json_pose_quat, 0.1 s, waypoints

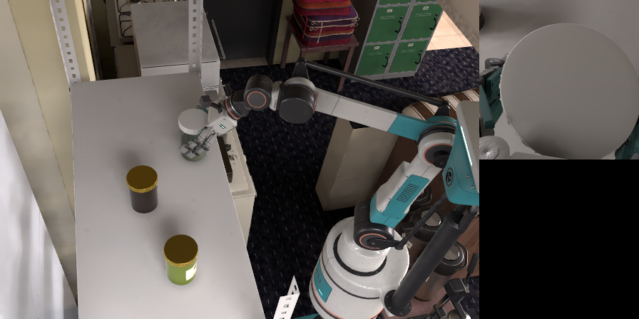R 590 -222 437, 69 -17 -71, -24 -97 0, 96. Camera 772 734 1502, -22 -61 -76, -97 25 8
{"arm": {"position": [0.590, -0.222, 0.437], "rotation": [0.044, 0.917, -0.112, 0.380], "gripper": 0.096}}

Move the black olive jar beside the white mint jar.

{"arm": {"position": [0.588, -0.222, 0.437], "rotation": [0.048, 0.916, -0.118, 0.380]}}
